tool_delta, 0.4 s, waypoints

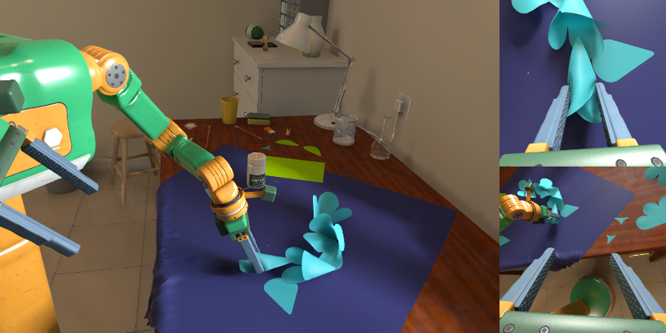R -200 273 410, 56 77 31, 3 35 -94, 80. L 32 555 677, 38 92 6, 10 3 -99, 36. Camera 593, 1 44 90, 100 -3 0

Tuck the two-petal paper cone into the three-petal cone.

R500499500 L516500513499500500499
